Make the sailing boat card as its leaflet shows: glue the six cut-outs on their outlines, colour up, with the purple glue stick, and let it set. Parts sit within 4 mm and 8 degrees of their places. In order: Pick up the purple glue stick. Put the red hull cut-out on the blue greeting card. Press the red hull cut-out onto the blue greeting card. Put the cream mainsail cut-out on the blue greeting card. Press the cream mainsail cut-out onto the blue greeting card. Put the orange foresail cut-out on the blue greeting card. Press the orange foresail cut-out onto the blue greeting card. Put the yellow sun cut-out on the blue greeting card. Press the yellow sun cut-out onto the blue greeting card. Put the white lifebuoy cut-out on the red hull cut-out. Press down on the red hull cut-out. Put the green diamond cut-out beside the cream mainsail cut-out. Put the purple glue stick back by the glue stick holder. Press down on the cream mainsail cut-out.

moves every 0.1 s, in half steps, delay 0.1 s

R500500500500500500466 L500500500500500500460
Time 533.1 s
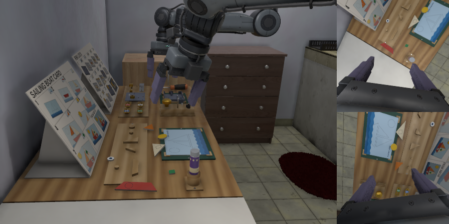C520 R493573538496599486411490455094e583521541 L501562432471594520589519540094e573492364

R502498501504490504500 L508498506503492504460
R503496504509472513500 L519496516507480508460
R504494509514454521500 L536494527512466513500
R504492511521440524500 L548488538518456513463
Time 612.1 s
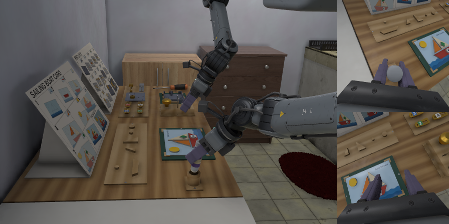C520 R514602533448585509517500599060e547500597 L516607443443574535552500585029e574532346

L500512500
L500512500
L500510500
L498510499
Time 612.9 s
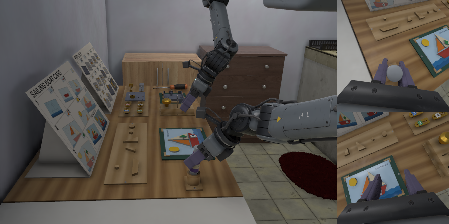C520 R514602533448585509517500599060e547500597 L515611443443574535552500586029e574533347

L503504499
L506504496
L509504496498502499500
L506502496496500494500
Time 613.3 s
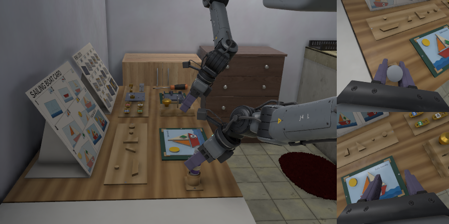C520 R514602533448585509517500599060e547500597 L516611443443574535552500585029e574533347

L503504499493500487500
L499504502492500485500
L496504504492500485500
L496506504493500487500
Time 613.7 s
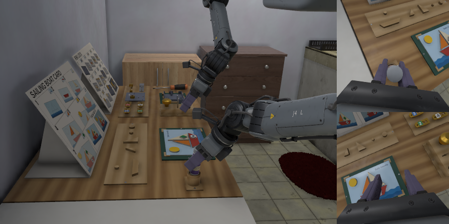C520 R514602533448585509517500599060e547500597 L515612443452582530552500585029e571533348

L494508504494500490500
L494508504
L495508502
L496506503
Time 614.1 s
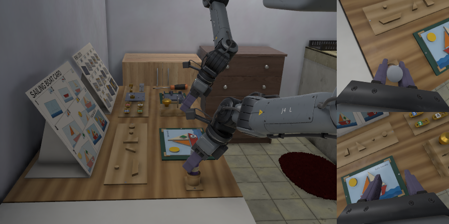C520 R514602533448585509517500599060e547500597 L515614443455585528552500585029e570534350

hold
hold
L499500502500500500526
hold
hold
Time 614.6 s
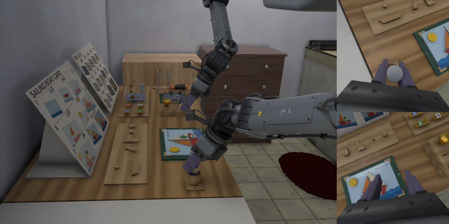C520 R514602533448585509517500599060e547500597 L514615444455585527552500585029e570535350

hold
hold
hold
L501500498
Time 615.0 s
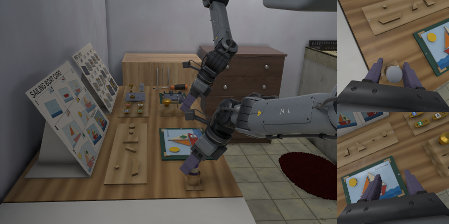C520 R514602533448585509517500599060e547500597 L514615444455585528552500585055e570535350

L504492496
L510478494
L519458489
L525438486
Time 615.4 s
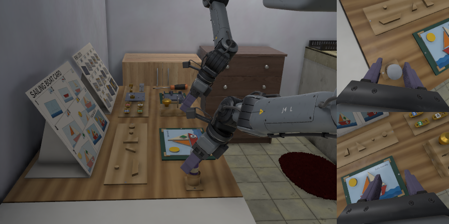C520 R514602533448585509517500599060e547500597 L516611443455585528552500585055e571532347

L524426483
L521422486
L516434490
L512454495
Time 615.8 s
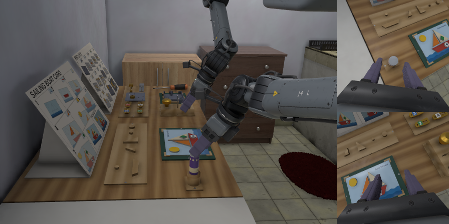C520 R514602533448585509517500599060e547500597 L521595439455585528552500585055e573526340

L506474496
hold
L500498500
hold
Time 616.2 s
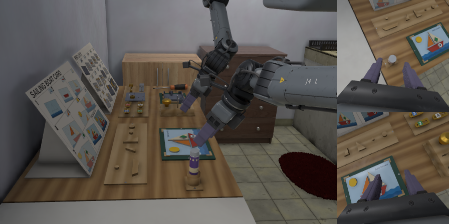C520 R514602533448585509517500599060e547500597 L522590439455585528552500585055e573525339

hold
hold
hold
hold
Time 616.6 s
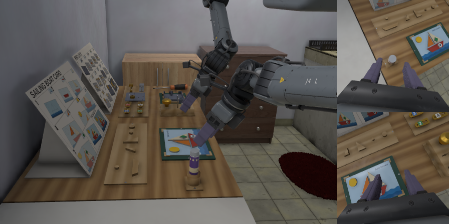C520 R514602533448585509517500599060e547500597 L522590439455585528552500585055e573525339

hold
hold
hold
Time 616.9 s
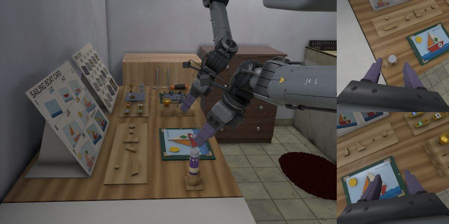C520 R514602533448585509517500599060e547500597 L522590439455585528552500585055e573525339

hold
hold
hold
hold
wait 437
done
